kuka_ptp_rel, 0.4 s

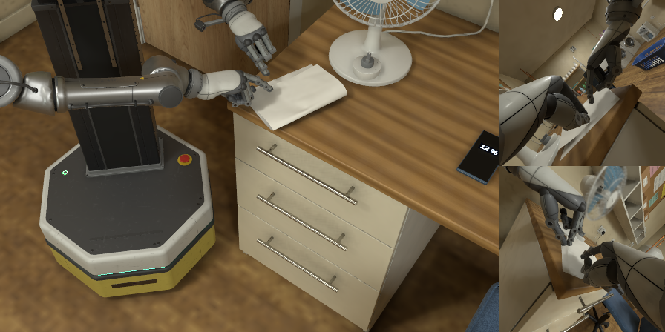R joints 41 -9 -92 74 -156 17 -164, 192 369 752, -1 43 -90, -6 90 43, 0, tips 27 85 102, 31 119 131, 5 44 70, -11 41 64. L joints -59 46 -28 103 -105 -61 137, 113 428 787, 49 41 -77, -79 -17 -59, 0, tips 17 -44 134, 18 -57 136, 7 -47 73, -11 -45 64. Torso joints 798. Camera 1208 252 1764, -63 8 -77, 13 99 -1

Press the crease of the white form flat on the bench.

R: PTP_REL {A1 -0.49, A2 -0.18, A3 -0.04, A4 -0.13, A5 -0.44, A6 0.07, A7 -0.04}
L: PTP_REL {A1 0.19, A2 -0.30, A3 -0.29, A4 -0.73, A5 -0.69, A6 -0.56, A7 0.64}
